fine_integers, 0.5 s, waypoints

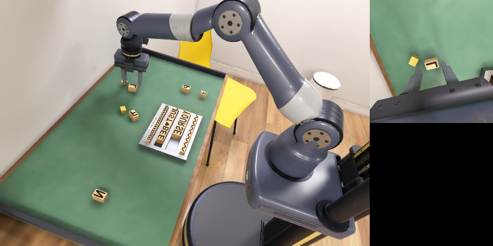R 671 -112 51, 0 0 -100, -98 -19 0, 46. Base. Camera 351 536 627, 9 -68 -73, -94 -29 15
67073,-11232,5122,24178,-20025,17,4606,0,0,0

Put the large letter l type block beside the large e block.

66900,-11209,3335,24233,-20069,-31,2206,-2,-3,-5
